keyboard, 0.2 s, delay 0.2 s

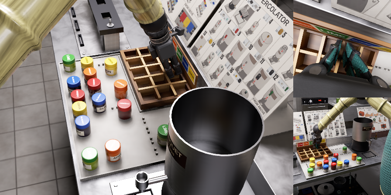R 108 786 957, 33 94 10, 28 0 -96, 16. Camera 842, 2 69 72, 100 -2 0

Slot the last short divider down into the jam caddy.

> a1 r18 s2
